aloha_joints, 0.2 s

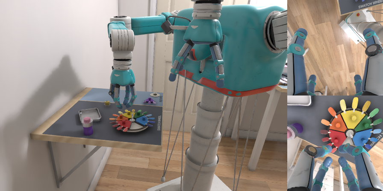R joints 86 18 -77 80 -94 83 124, 446 20 109, 1 3 -100, -70 71 1, 23, tips 0 -18 123, 18 0 124, 0 18 123, -18 0 123. L joints 79 71 -51 132 -72 99 -10, 323 238 264, -1 -1 -100, 0 -100 1, 126, tips 0 73 123, 73 0 123, 0 -73 123, -73 0 123. Torso joints 444. Base. Camera 632 583 383, -39 -84 -38, -91 41 3
[1.376, 1.243, -0.888, 2.300, -1.251, 1.731, -0.173, 1.00, 0.000, 0.073, 0.123, 0.073, 0.000, 0.123, 0.000, -0.073, 0.123, -0.073, 0.000, 0.123, 1.502, 0.320, -1.345, 1.402, -1.646, 1.453, 2.161, 0.18, 0.000, -0.018, 0.123, 0.018, 0.000, 0.124, 0.000, 0.018, 0.123, -0.018, 0.000, 0.123, 0.444, 0.000, 0.000, 0.000]

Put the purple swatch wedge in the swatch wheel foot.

[1.375, 1.243, -0.888, 2.299, -1.251, 1.731, -0.173, 1.00, 0.000, 0.073, 0.123, 0.073, 0.000, 0.123, 0.000, -0.073, 0.123, -0.073, 0.000, 0.123, 1.521, 0.328, -1.329, 1.406, -1.627, 1.473, 2.161, 0.18, 0.000, -0.018, 0.123, 0.018, 0.000, 0.124, 0.000, 0.017, 0.123, -0.018, 0.000, 0.123, 0.444, 0.000, 0.000, 0.000]
